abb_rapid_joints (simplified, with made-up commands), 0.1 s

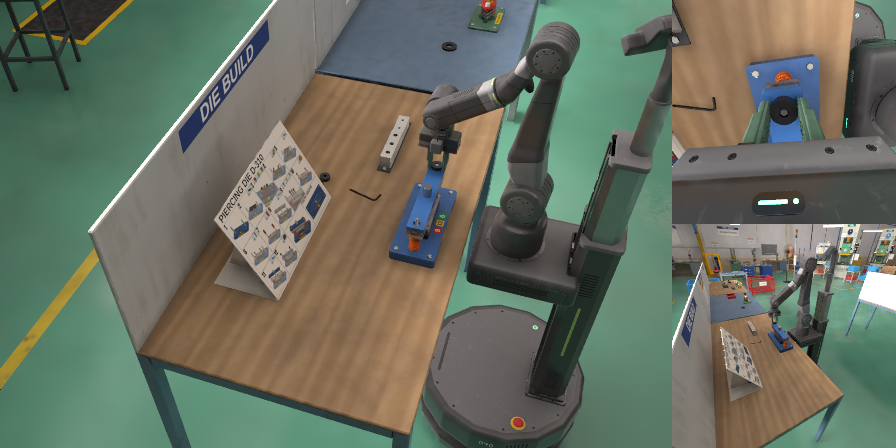R joints 7 9 118 0 52 -95, 323 -100 144, 0 0 -100, -100 4 0, 31. Torso joints 475. Base. Camera 82 1444 1493, 24 -65 -72, -95 -32 -2
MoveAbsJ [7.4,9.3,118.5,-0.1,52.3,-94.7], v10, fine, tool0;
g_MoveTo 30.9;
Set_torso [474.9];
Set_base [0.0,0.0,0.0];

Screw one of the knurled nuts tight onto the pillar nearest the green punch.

MoveAbsJ [7.3,9.3,118.3,-0.1,52.5,-66.9], v10, fine, tool0;
g_MoveTo 0.4;
Set_base [0.1,-0.1,0.0];
